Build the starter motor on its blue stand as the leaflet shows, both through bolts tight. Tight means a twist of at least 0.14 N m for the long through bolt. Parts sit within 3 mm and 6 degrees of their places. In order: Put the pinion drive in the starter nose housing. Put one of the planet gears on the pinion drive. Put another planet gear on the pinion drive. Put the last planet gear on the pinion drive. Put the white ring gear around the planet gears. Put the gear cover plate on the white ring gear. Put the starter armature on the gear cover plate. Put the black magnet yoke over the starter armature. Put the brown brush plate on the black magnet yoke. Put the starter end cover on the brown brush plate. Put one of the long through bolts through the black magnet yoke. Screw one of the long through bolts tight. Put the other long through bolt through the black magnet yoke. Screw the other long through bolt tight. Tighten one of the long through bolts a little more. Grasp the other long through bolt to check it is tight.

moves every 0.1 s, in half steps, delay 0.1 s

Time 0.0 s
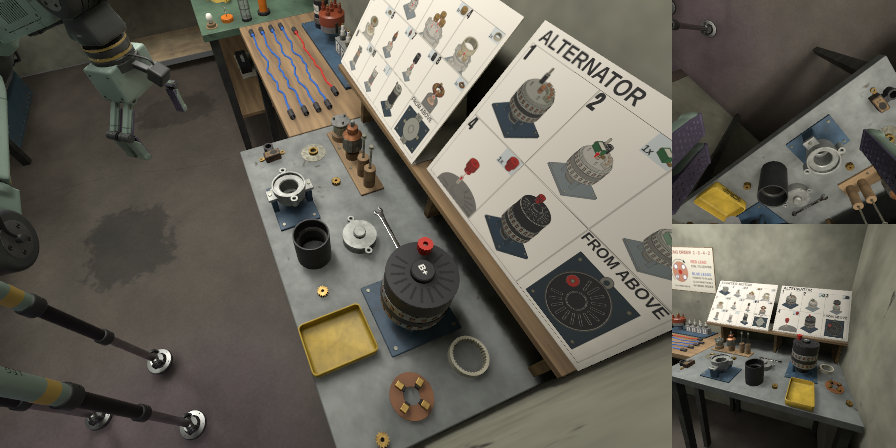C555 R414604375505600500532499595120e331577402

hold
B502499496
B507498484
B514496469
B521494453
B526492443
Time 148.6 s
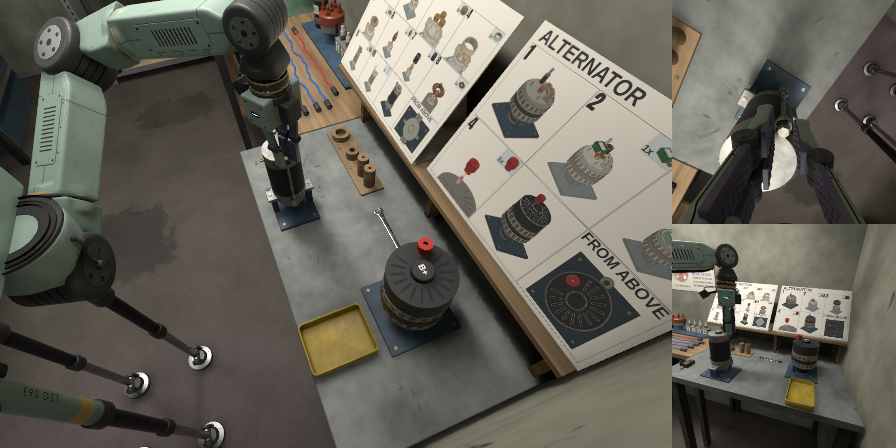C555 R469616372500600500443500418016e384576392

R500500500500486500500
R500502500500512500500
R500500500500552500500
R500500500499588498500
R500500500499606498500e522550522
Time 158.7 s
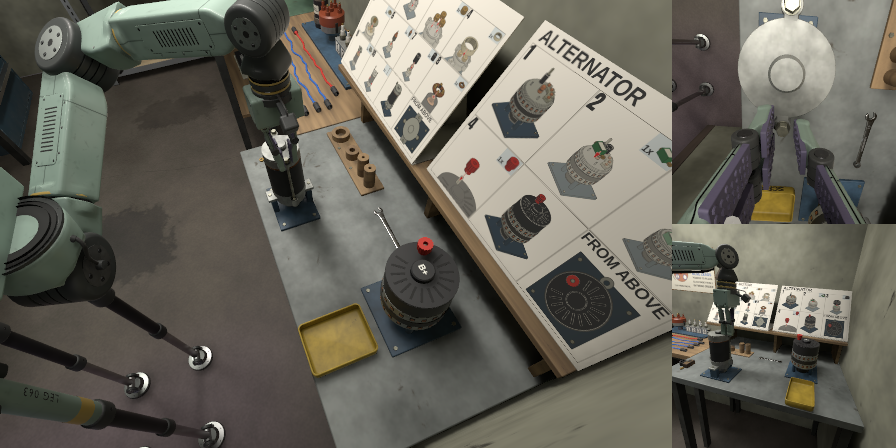C555 R469616372500600500586500552016e384577393

R498500501500386500500e501504502
R498500501500388500500e497500499
R500500500500386500500e499498498
R499500498501386502500e502506503
R500500500501386502500e500500500
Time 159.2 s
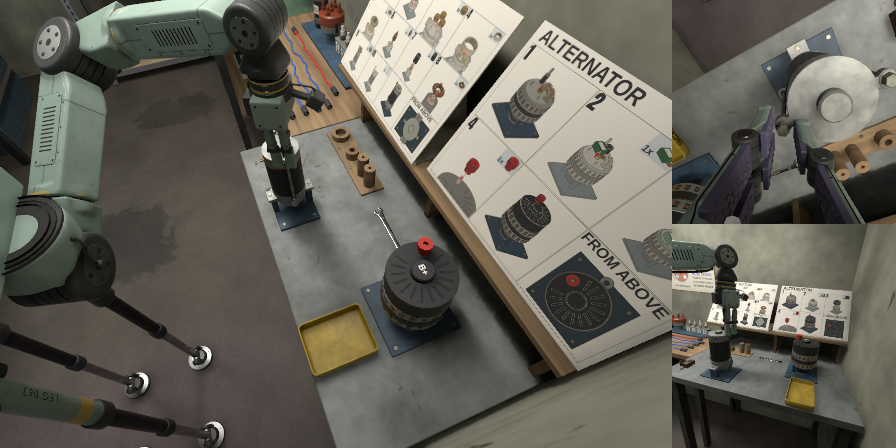C555 R469616372500600500499500600016e384576392

R500500500500386500500e499498498
R500500500500386500500e499506503
R499500498500388500500e498500501
R499500498500386500500e499496498
R499500498500386500500e502506503
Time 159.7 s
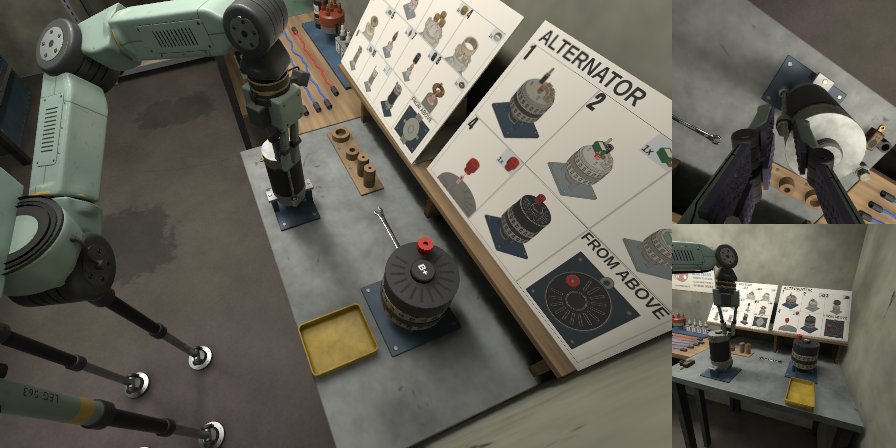C555 R469616372500600500413500550016e384577393

R500500500500386500500e500502500
R502500499500386500500e501496497
R500500500501388502500e502496499
R500500500500394500500e501494497
R500500500500432500500
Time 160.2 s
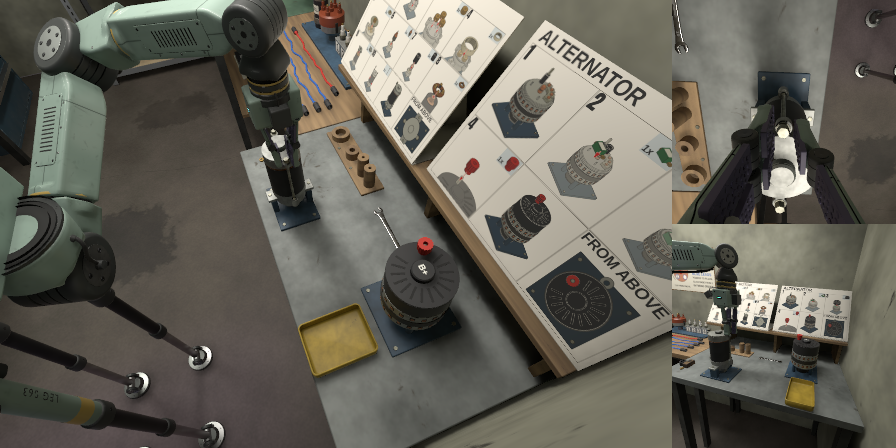C555 R469616372500600500413500451016e384577393

R500500500500474500500
hold
hold
R500500500500512500483
R498500501500528500500
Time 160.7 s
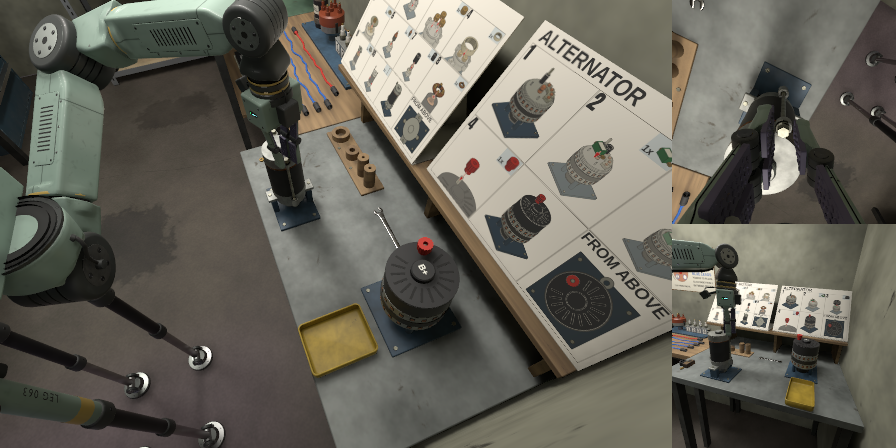C555 R469616372500600500432500427016e383575392

R498500501500562500500
R500500500500592500500e520546523
R501500502500610500500
R501500502500612500500e512526511
R501500502500610500500e505510504
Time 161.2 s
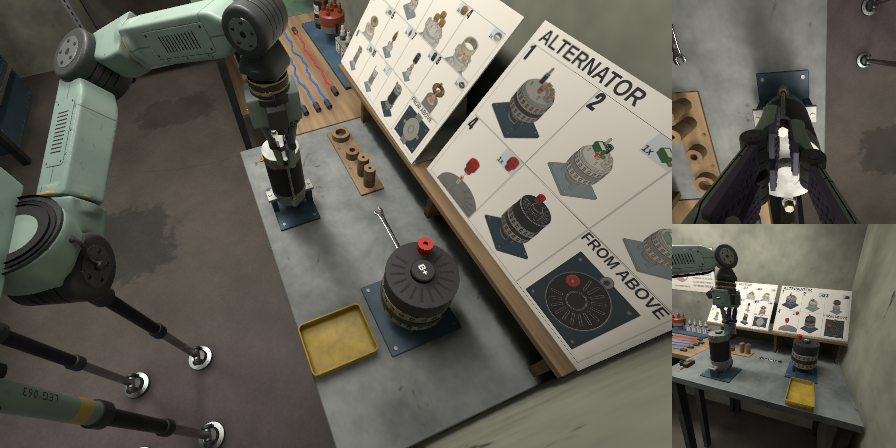C555 R469616372500600500402500481007e387584396

R501500502499610498500e500502500
R501500502499612498500e497498499
R503500501500610500500e498502501
R503500501500612500500e499496498
R503500501500612500500
